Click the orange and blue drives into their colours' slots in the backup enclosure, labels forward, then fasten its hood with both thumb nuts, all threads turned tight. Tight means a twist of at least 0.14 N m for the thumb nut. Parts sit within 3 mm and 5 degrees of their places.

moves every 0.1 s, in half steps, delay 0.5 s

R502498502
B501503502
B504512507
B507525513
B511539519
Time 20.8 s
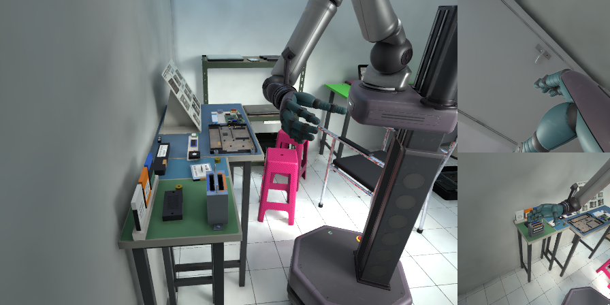C528 R552542379570505429429498429096t515488623i521606624m504606625r487607622l472604602e575466451

B513549525
B515556529
B516560532
B516561532
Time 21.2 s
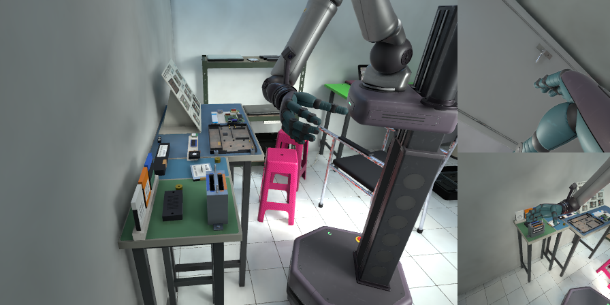C528 R552541376571505430430498429096t515488623i521606624m504606625r487607622l472604602e574466449

B516559531
B514555528
B512547525
B510537520
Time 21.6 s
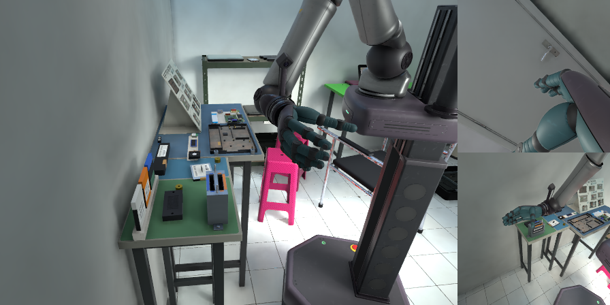C528 R548542351576505435435498424096t515488623i521606624m504606625r487607622l472604602e566466428

B507524513
B504512506
hold
hold
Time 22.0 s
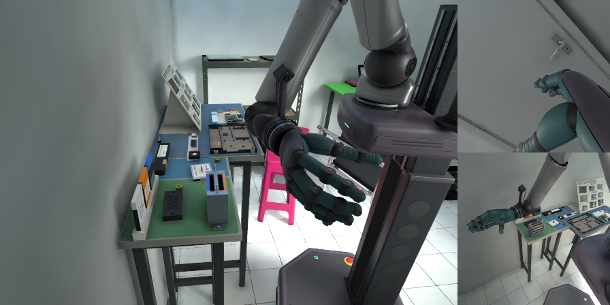C528 R546542322581505442442498418096t515488623i521606624m504606625r487607622l472604602e558466400

hold
hold
hold
hold
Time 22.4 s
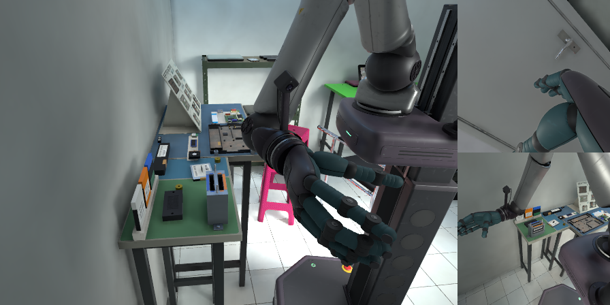C528 R546542311583505445445498417096t515488623i521606624m504606625r487607622l472604602e555466386

R504498502
hold
hold
hold
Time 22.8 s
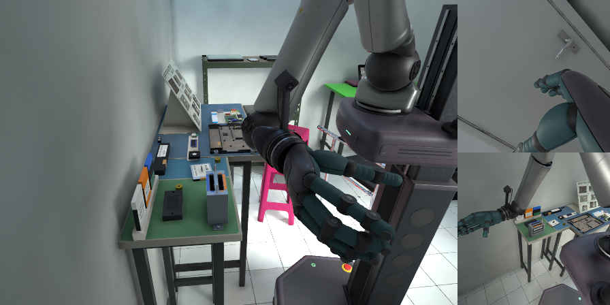C528 R546542311583505445445498417096t515488623i521606624m504606625r487607622l472604602e555466386

Ri501500500r500495501
Rm501500500r500472499l501485506
Ri502500500m502500500r501440477l505454502
Rr502442452l507437477
Rr505467448l506454454
Rr502493468l504483460
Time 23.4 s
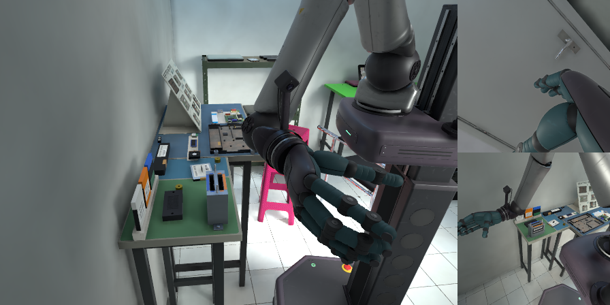C528 R546542311583505445445498417096t515488623i521606624m504606625r487607622l472604602e555466386

Rr500500489l500499479
Rr500500497l501500496
R497498508502500502500t500509501i500488501m500491500l501500496
R481498522509502507500t500512501i500485501m500488500
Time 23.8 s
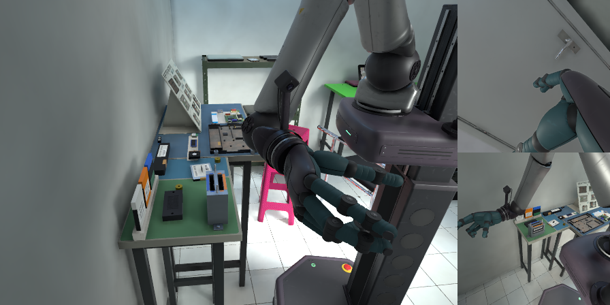C528 R546542311583505445445498417096t515488623i523605624m506606625r490542587l477545593e555466386

R465498540517502512500t500513501i501487500m500488500
R452500555525504515500t500512500i501489500m500488500
R443502564528504517500t500513500i500488500m500488500
R436504571530506519500t500512500i500488500m500488500
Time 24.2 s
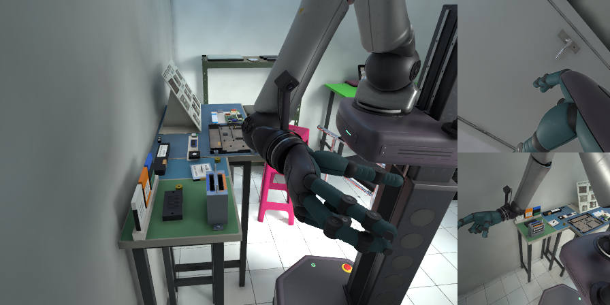C528 R546542311583505445445498417096t515488623i523605624m506606625r490540567l479538562e555466386

R429508577534508524500t500512500i500488500m501488500
R424510584535510526500t500511500i500488500m501488500
R420512588537512528500t500509500i500489500m500488500
R418516590539514528500t500509500i500494500m500489500
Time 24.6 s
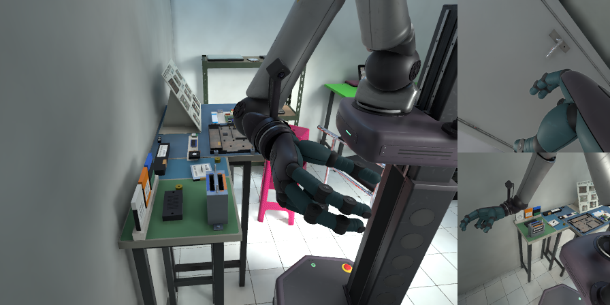C528 R541542317582516445444502417068t515505624i524586625m506590625r490540566l479539559e556463389

R416518589539514528500t500508500i500496500m500495500
R418520590539516528500t500503500m500497500
R420522590537516528500m500498500
R420524590535518528500t501506498i499496499m500495498r500500499l500500499
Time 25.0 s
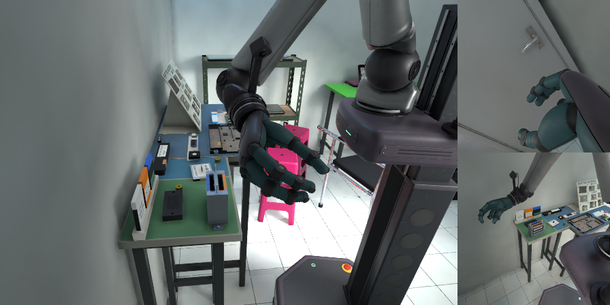C528 R529544329576536446439510421038t515519624i524571626m507574625r490540566l479539559e559459393

R420526590535520530500t500502500i500501500m500499500r500501500l500500501e509498495
R420528588535520530500i500501500m500501500l500500501
R422530588533522532500
R422532586533522532500
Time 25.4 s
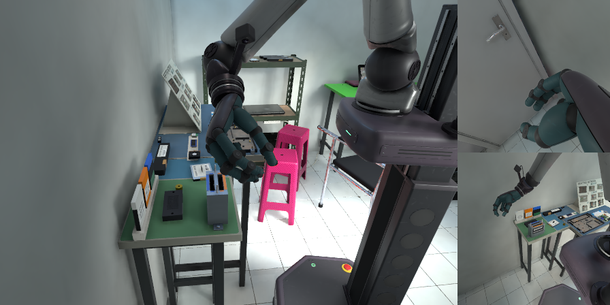C528 R514549344564558450431516430024t515527625i524565626m506566626r490540566l479539559e562455396

R422534588531524532500r500499500l500500499
R422536586529524533500
R424538586529526533500
R426540586526526535500
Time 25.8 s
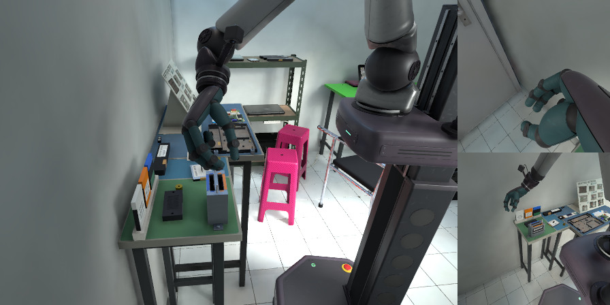C528 R500554358548577457421517441021t515528624i524565625m506565625r490541566l479539560e563455396

R426544584526526535500
R426546584524526535500
R427550582522528537500
R429554583520528536500e456542481
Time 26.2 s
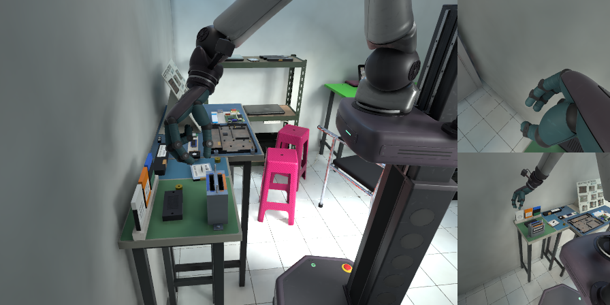C528 R486560372528590466412511455022t515528624i524565625m506565625r490540566l478539559e562456395

R431560579520528536500e452562457
R433566577518528536500e450588428
R438564570518526536500
R447556559514522534500
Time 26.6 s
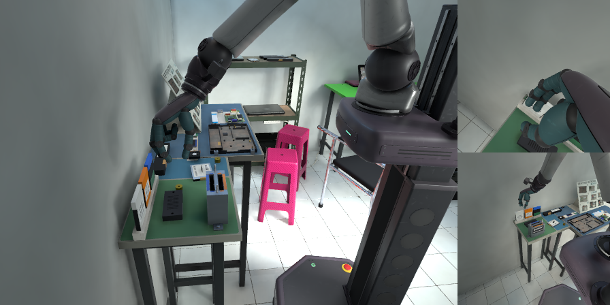C528 R473568386506597477405499469022t515528624i524565625m506565625r490540566l478539559e558458395

R461540544511516527500
R477522526
hold
hold
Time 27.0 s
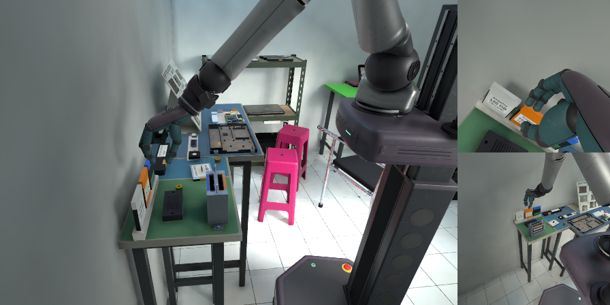C528 R460578399484598489403482483022t515528624i524565625m506565625r490540566l478539559e551467390

hold
hold
hold
R504498502
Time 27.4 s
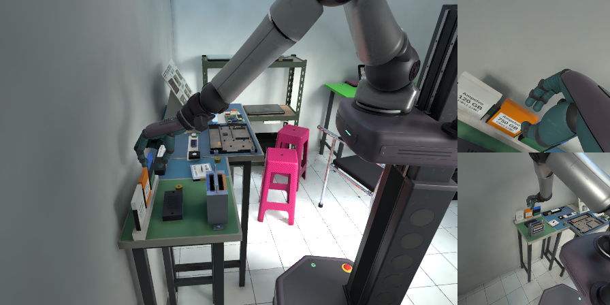C528 R453585407471595496405470490022t515528624i524565625m506565625r490540566l478539559e546481379

hold
hold
R504496502
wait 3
R488508499500500496500
R474518497501502490500
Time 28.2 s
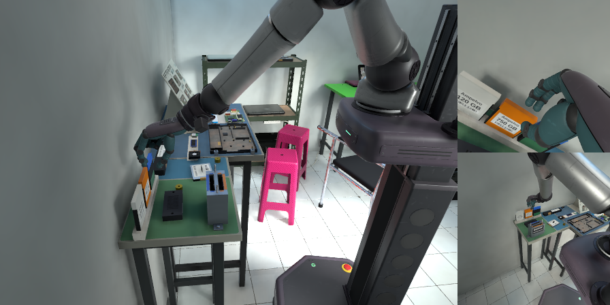C528 R453585407470595497405470490022t515528624i524565625m506565625r490540566l478539559e545482378

R462530496501502488500
R460536498501502488500
R472538499501500492500
R486534498
R498524502500500498500
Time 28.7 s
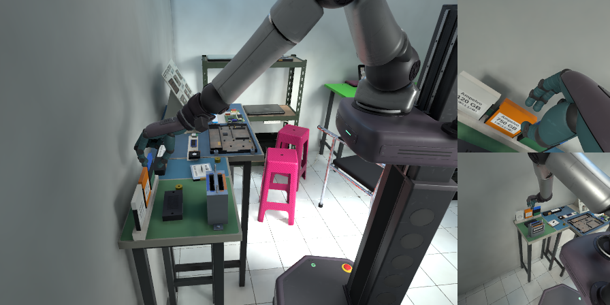C528 R453585407470595497405470490022t515528624i524565625m506565625r490540566l478539559e545482379

hold
hold
hold
hold
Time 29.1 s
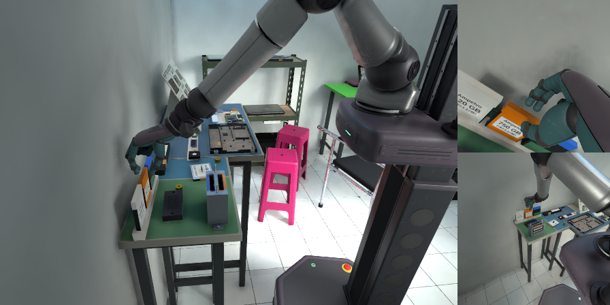C528 R447590406477597497403476490022t515528624i524565625m506565625r490540566l478539559e540484383

R502500500t500505500i500495500m500495500
R502502500
Rt500505500i500495500m500495500
Rt500505500i500495500m500495500
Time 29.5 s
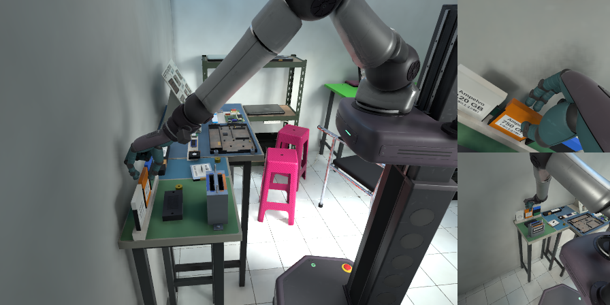C528 R446594406478597498403477490022t515528624i524565625m506565625r490540566l478539559e539487384

Rt500505500i500495500m500495500
Rt500505500i500495500m500495500
R502500502t500504499i500498499m500498499
R502496502t501512495i499495497m499495497r500501498l500500499
R502478502t502520492i498491496m499492495r500500497l501500497
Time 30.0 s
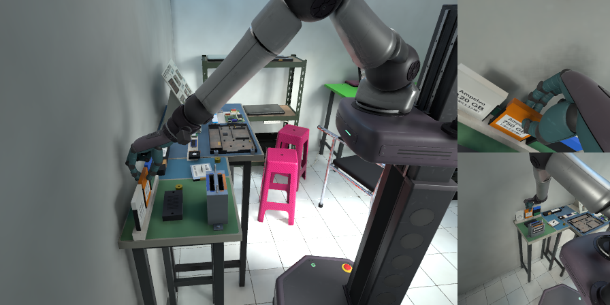C528 R446594406478597498403477490012t515533625i524560625m506560625r490540566l478539559e538487383

R504454502t502522491i498490496m499491495r500500497e515466508
R510434501500500502500t502521492r500500497l501501497
R520428500500500504500r500500497
R534432498499500506500r500500497l500500498
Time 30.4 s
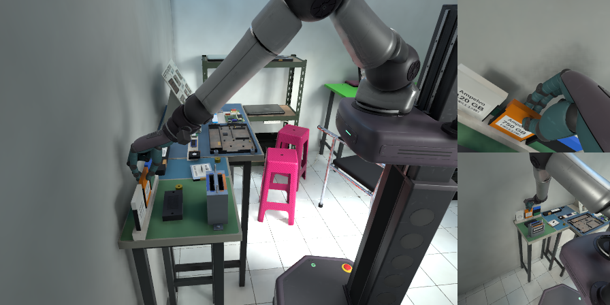C528 R446594406478597498403477490007t515535625i524557626m507557626r490540566l478539559e539487383

R547440497r500500497l500500498
R559446498498500504500
R565452497498500504500r500501497l500501498
R571456498
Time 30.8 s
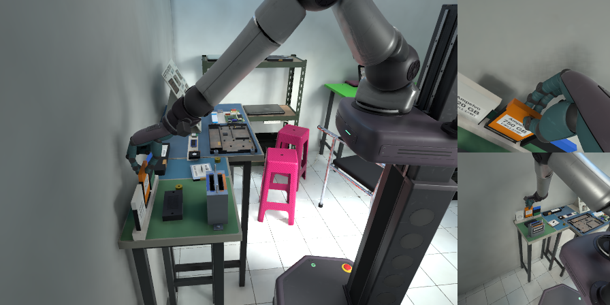C528 R447589406478597498403477490005t515537624i524557625m506557625r490540563l479539556e540483384

R575460496e560460484
R577464494r499501499l500501499
R579466495
R579468495498500498500
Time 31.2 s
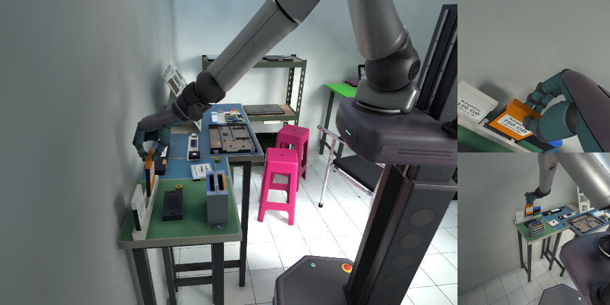C528 R454578405475597497404475491005t515537624i524557625m506557625r490540559l479540553e548474384

R581472497498500496500r500501499l500501499
R581474497501500494500
R581476495501500492500
R579478495501500492500
